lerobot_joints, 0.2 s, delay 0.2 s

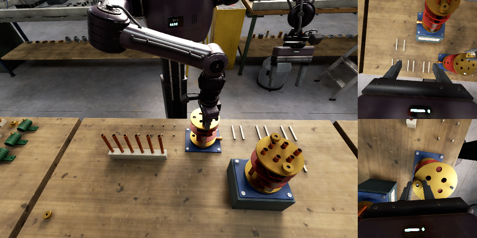R joints 94 12 -110 92 -70 3 87, 446 -6 194, 0 0 -100, -99 12 0, 28. L joints 122 73 -116 123 -69 -1 -60, 478 271 348, 37 -13 -92, -34 -94 0, 82. Torso joints 921. Base. Camera 855 -225 736, -65 16 -75, 29 96 -4
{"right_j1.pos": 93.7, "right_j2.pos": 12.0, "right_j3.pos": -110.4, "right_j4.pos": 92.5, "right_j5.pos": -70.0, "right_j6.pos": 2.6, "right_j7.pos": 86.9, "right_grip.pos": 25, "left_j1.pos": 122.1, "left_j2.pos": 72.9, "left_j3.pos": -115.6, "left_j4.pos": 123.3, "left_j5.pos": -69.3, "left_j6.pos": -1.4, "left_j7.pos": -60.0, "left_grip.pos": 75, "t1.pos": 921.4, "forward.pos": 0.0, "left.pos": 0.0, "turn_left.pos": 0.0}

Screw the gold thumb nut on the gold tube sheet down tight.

{"right_j1.pos": 93.1, "right_j2.pos": 11.8, "right_j3.pos": -110.5, "right_j4.pos": 91.9, "right_j5.pos": -69.9, "right_j6.pos": 2.2, "right_j7.pos": 110.4, "right_grip.pos": 0, "left_j1.pos": 121.5, "left_j2.pos": 73.0, "left_j3.pos": -116.0, "left_j4.pos": 123.3, "left_j5.pos": -68.6, "left_j6.pos": -2.0, "left_j7.pos": -60.3, "left_grip.pos": 75, "t1.pos": 926.2, "forward.pos": -0.1, "left.pos": -0.1, "turn_left.pos": 0.0}
